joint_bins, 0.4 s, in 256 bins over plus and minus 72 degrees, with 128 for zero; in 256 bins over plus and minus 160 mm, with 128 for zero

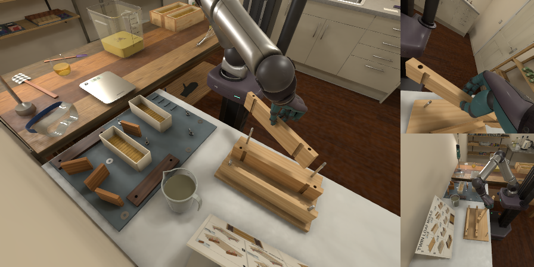R joints 8 40 66 87 2 81 -100, 339 307 201, -3 1 -100, -89 45 3, 13, tips 15 32 125, 24 60 125, 6 60 125, -10 43 56, -22 42 51. Torso joints 662. Base. Camera 848 344 625, -55 -35 -76, -59 81 5

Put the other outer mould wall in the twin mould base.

104 142 127 107 115 149 115 0 128 128 128 128 128 128 128 128 128 128 128 128 128 128 128 128 128 128 128
